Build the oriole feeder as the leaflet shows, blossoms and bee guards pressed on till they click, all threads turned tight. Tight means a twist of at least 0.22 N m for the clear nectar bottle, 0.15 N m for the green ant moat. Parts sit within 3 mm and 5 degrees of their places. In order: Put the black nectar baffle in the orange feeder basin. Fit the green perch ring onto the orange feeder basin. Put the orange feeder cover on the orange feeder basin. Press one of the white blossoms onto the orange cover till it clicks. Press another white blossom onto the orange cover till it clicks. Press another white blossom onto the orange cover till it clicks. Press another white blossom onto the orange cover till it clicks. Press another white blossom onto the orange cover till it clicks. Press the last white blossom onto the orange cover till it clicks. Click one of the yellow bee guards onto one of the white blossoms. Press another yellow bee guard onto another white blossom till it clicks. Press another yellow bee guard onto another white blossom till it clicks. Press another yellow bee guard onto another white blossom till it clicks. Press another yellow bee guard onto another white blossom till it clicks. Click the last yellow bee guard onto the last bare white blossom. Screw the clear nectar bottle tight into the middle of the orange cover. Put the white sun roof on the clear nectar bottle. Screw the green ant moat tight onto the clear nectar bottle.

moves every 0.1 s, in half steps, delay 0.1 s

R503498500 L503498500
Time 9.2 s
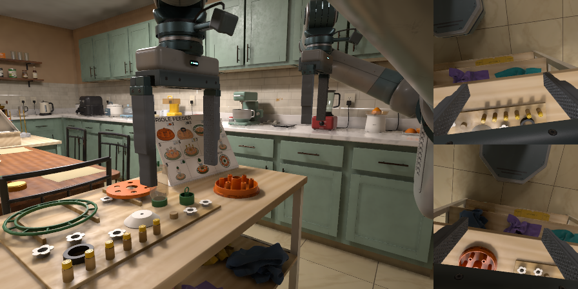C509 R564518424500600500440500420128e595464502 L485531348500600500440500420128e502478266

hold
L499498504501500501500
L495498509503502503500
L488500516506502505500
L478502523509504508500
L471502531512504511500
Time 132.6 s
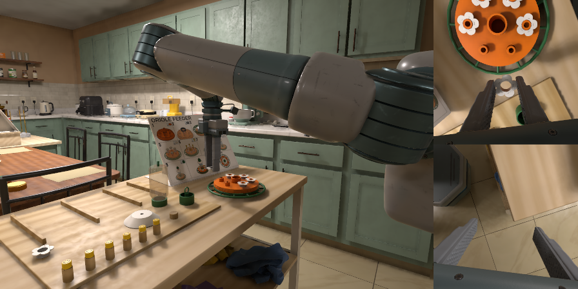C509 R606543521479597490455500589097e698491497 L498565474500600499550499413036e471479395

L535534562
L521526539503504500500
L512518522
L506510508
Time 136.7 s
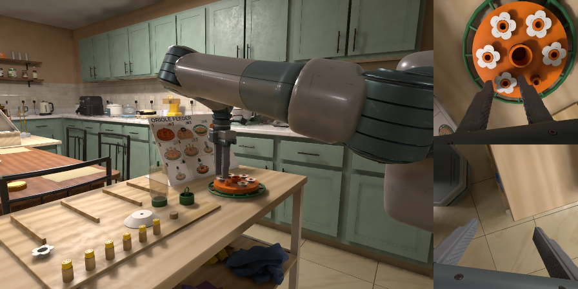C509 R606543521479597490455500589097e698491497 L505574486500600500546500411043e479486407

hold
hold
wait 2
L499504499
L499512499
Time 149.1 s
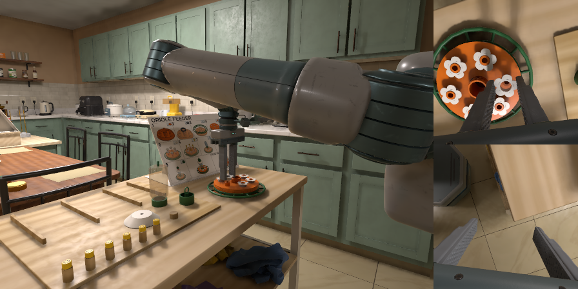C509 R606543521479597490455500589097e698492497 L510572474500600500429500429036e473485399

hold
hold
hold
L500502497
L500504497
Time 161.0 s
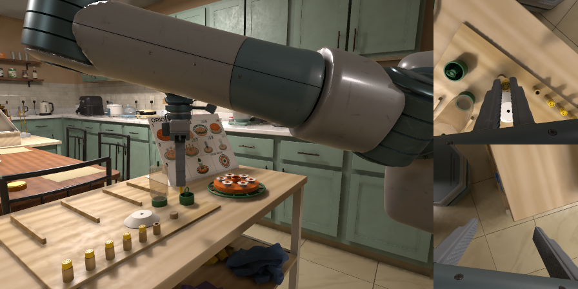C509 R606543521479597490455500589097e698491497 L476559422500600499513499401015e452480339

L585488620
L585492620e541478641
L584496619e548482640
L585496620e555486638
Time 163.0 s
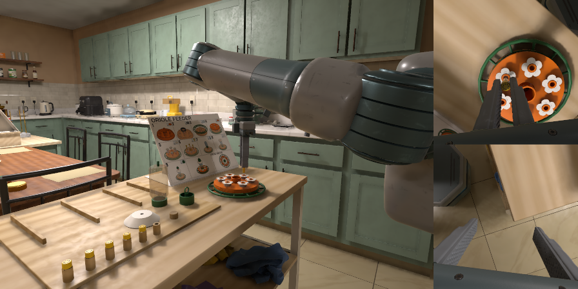C509 R606543521479597490455500589097e698491497 L527567495500600500513500401015e493482418

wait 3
L498498496
hold
hold
L498498496
L498500496
L501504496
L501508496
L501510496
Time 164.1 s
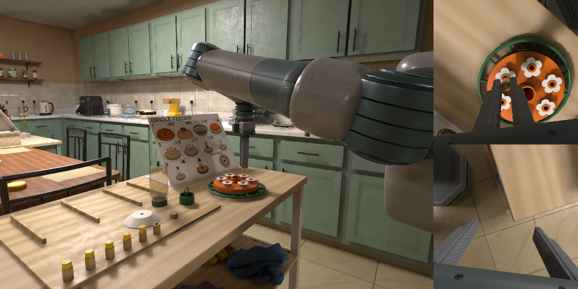C509 R606543521479597490455500589097e698492497 L527567495500600500513500401015e493482418

L500510497
L500508497
hold
hold
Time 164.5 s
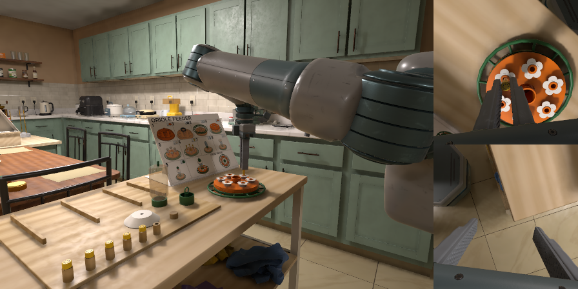C509 R606543521479597490455500589097e698492497 L527569495500600500513500401015e493483418

hold
L500498497
hold
L500502497
L500512497
L500520497
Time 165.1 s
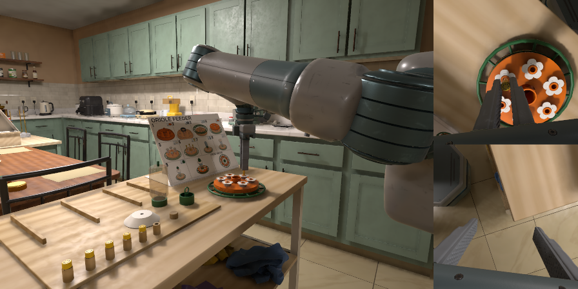C509 R606543521479597490455500589097e698491497 L527570495500600500513500401015e493483418

L500524497
L500522497
L500514497
L500508497500500500513
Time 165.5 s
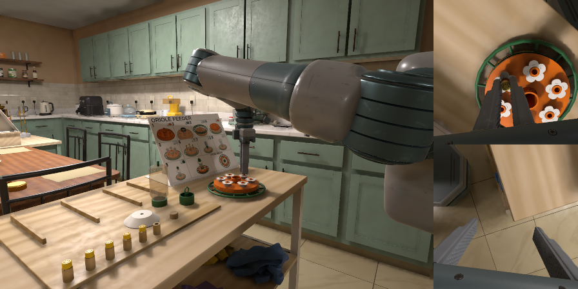C509 R606543521479597490455500589097e698492497 L527574495500600500513500401015e492486419

hold
hold
hold
L500490497
L500474497
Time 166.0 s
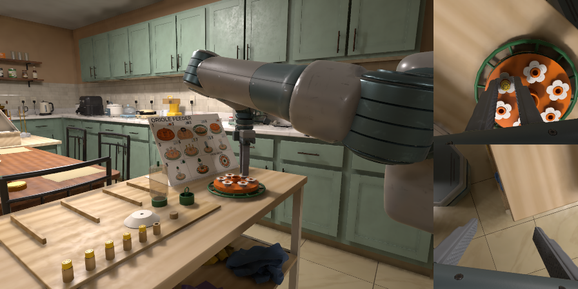C509 R606543521479597490455500589097e698491497 L527574495500600500513500401028e493486419

L500468489
L502474472
L503492465
L503508473
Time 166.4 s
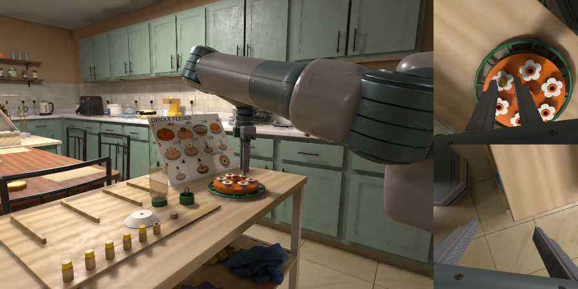C509 R606543521479597490455500589097e698491497 L527571493500600500513500401028e492484418

L502518486
L500522494500500500500
L500520497
L498522496
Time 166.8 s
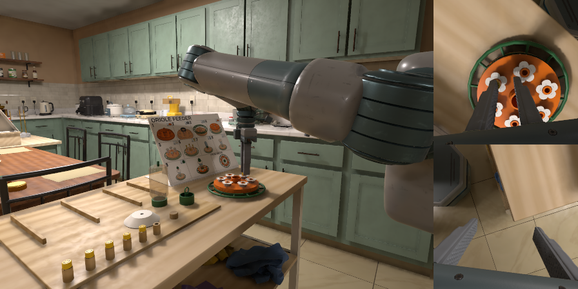C509 R606543521479597490455500589097e698491497 L528572491500600500513500401027e490484417

L498524496
L498526496
L498514496
L498494496
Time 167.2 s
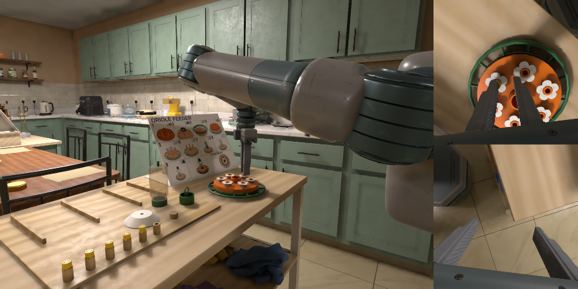C509 R606543520479597490455500589097e698492497 L528573491500600501513501401027e490484416

L498484496
L500482497
hold
hold
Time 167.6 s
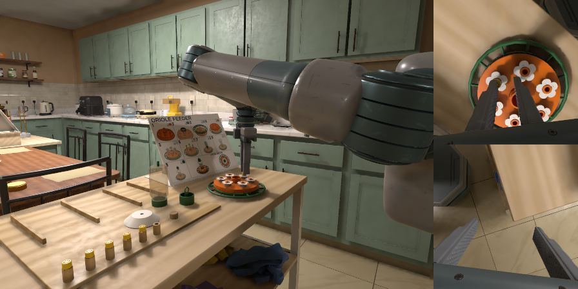C509 R606543521479597490455500589097e698492497 L527571491500600500513500401028e490484416

hold
hold
L500494497
L498486496
L495476490
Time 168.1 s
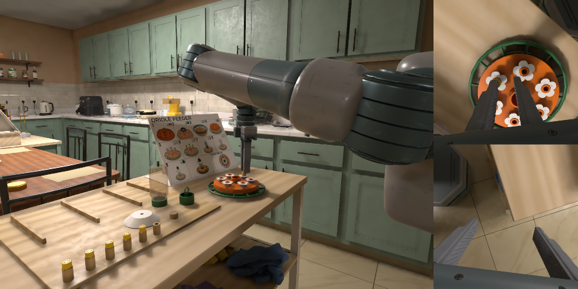C509 R606543521479597490455500589097e698491497 L528571491500600500513500401028e490483416

L490466485
L478464468e481472474
L464464450
L448474424
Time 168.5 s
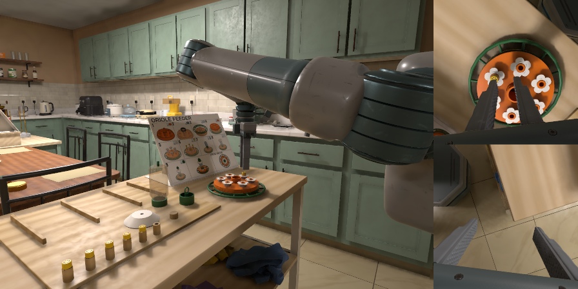C509 R606543521479597490455500589097e698491497 L526566489500600500513500401028e488480414

L433484405
L421494388
L413500382
L412504377e421498388
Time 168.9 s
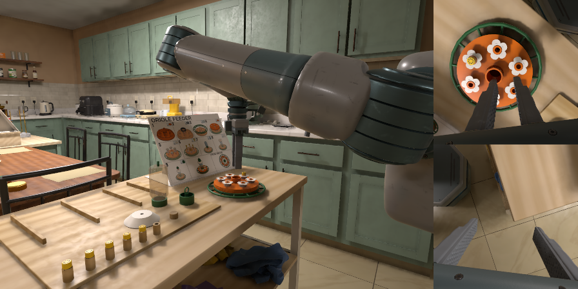C509 R606543521479597490455500589097e698491497 L517563476500600500513500401028e478476402

L412506375e426500382
L412506375e430502375
L410506373e436508372
L410506373e441514369
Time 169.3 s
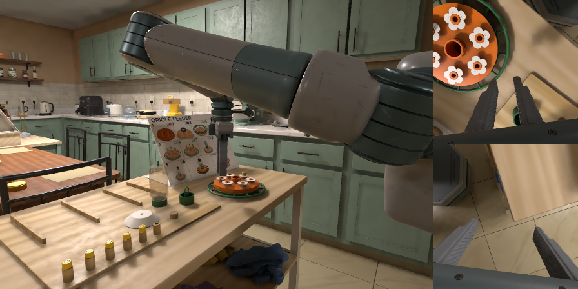C509 R606543521479597490455500589097e698491497 L502564457500600501513501401028e465475382

L410506373e448518365
L412506375e455522363
L412506375e462528361
L412506375e471530361
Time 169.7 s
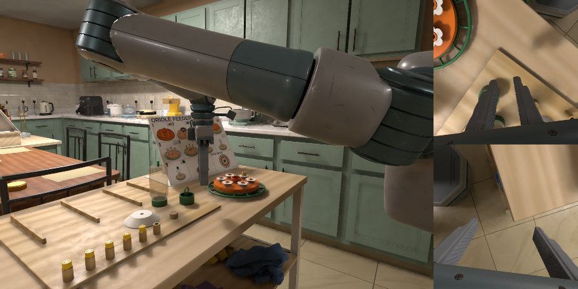C509 R606543521479597490455500589097e698491497 L487565437500600501513501401028e455478360

L410506373e478534356
L412506375e486538359
L412506375e493542360
L415508380e501544367
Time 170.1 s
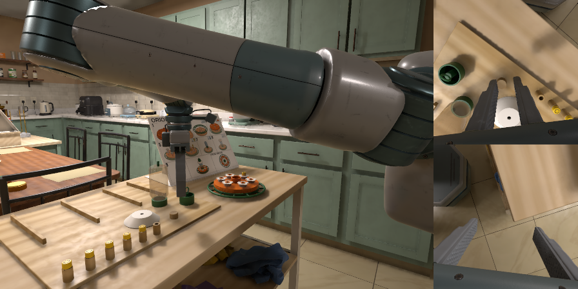C509 R606543521479597490455500589097e698491497 L473566417500600500513500401028e451483336

L421512388
L434514403
L446516423
L464514448
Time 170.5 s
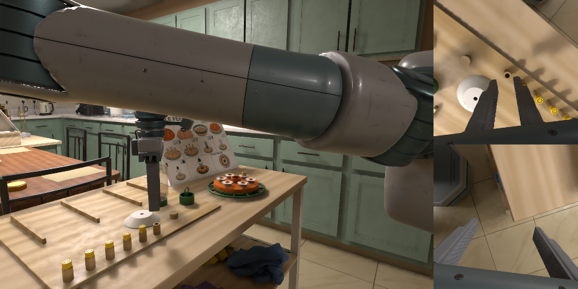C509 R606543521479597490455500589097e698491497 L460568399501600500513500401028e451491315

L479514467
L489508482
L497504492
hold
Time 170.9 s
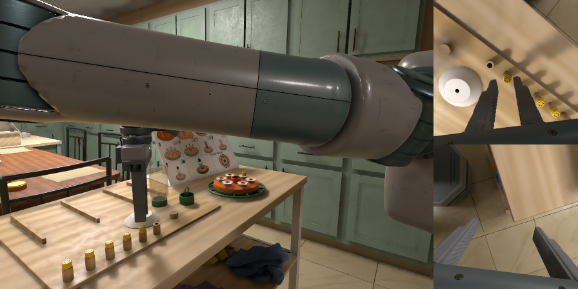C509 R606543521479597490455500589097e698491497 L455571392500600500513500401028e452495307

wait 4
L503498500
L504498501
hold
hold
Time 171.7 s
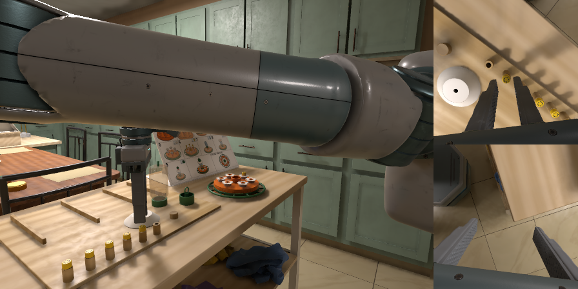C509 R606543521479597490455500589097e698491497 L455571392500600500513500401028e452495307

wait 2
L501506499
L503516497
L503528497
L504536496
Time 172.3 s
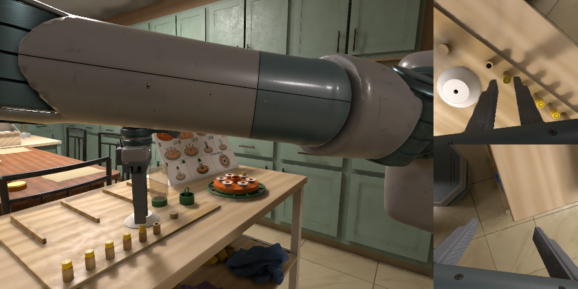C509 R606543521479597490455500589097e698491497 L455572392500600500513500401028e452495308

L501532496
L503524497
hold
hold
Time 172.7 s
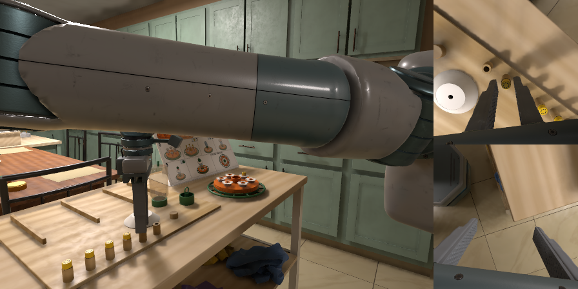C509 R606543521479597490455500589097e698491497 L455577392500600500513500401028e452497308

L501500499
L501500499500500500481
hold
hold
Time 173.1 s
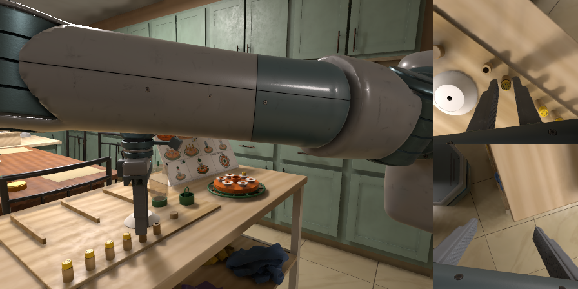C509 R606543521479597490455500589097e698491497 L455578392500600500513500401015e452497308

hold
hold
L501498499500500500504
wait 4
L501494499
L501486499
L501472499
L503460500e501484501
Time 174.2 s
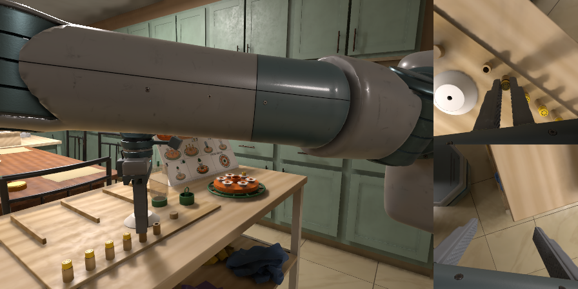C509 R606543521479597490455500589097e698491497 L455578392500600500513500401015e452497308

L507446504e502476507
L515438514
L527436530
L543440548
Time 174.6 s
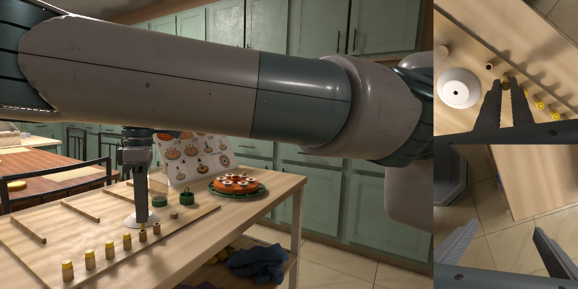C509 R606543521479597490455500589097e698492497 L456570393500600500513500401015e452494308

L559450569
L575458586
L587466600e498438623
L593472608
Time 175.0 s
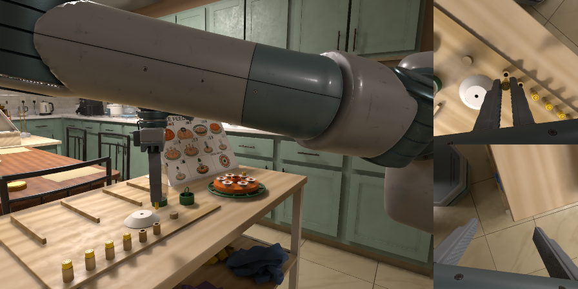C509 R606543521479597490455500589097e698492497 L464562402500600499513499401015e451487319

L596478611
L598484612
L600490612e524460645
L599492614503500500500e532464647
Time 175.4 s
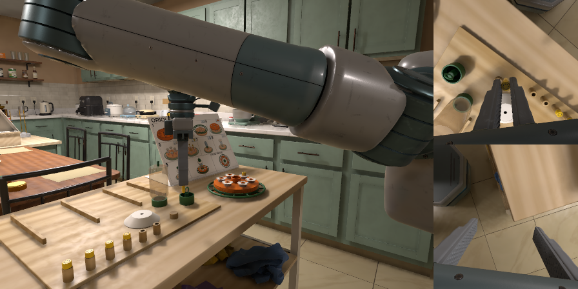C509 R606543521479597490455500589097e698491497 L479558420500600499513499401015e452478340

L599496614e538470644
L599498614e545478643
L599500614e552484641
L598504612e558492638
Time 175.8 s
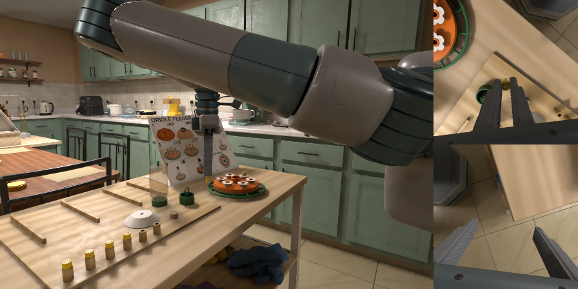C509 R606543521479597490455500589097e698491497 L494557439500600499513499401015e458472364

L598506612e563498635
L598510612e569506632
L596516611e574512629
L595520610e578520624
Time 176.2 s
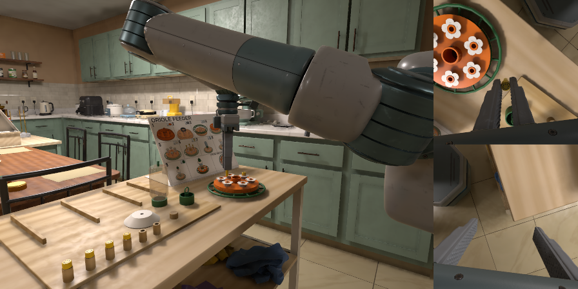C509 R606543521479597490455500589097e698491497 L510558457500600499514499401015e468471386

L590524603e578524613
L581526595e574526599
L567528575
L550524558
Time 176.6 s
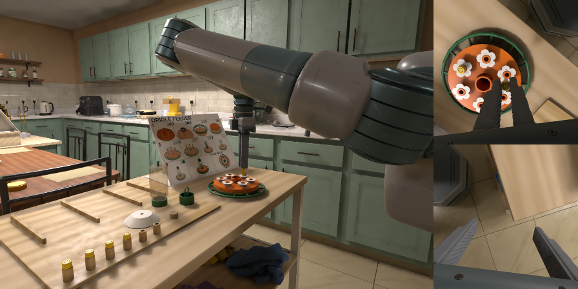C509 R606543521479597490455500589097e698491497 L525562474500600499514499401015e481474404

L532520536
L518516519
hold
hold
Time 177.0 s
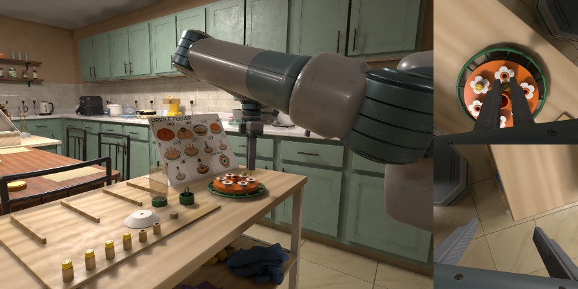C509 R606543521479597490455500589097e698491497 L532566482500600500513500401015e487477412

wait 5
L498498496
hold
hold
L498500496
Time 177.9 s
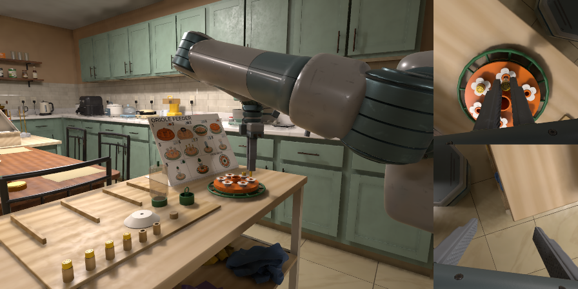C509 R606543521479597490455500589097e698491497 L532567482500600500513500401015e488477412

hold
L498504496
L501508496
L501512496
L500512497
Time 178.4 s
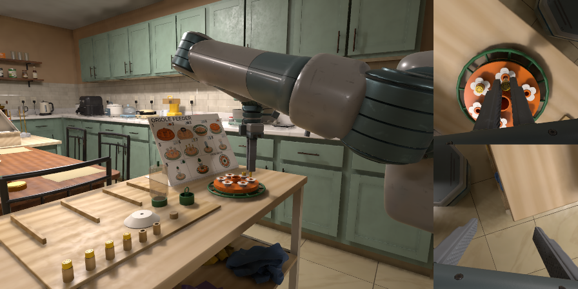C509 R606543521479597490455500589097e698491497 L532568482500600500513500401015e487478412

L500508497
hold
hold
hold
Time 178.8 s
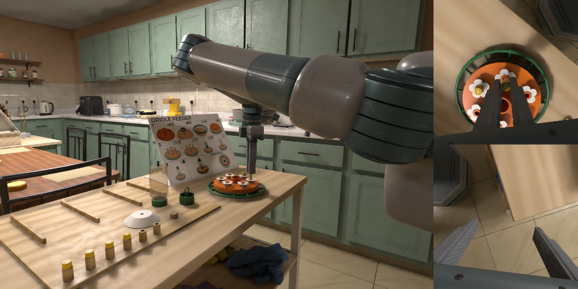C509 R606543521479597490455500589097e698491497 L532569482500600500513500401015e487479413

L500508497
L500516497
L500524497
L500524497
L500518497
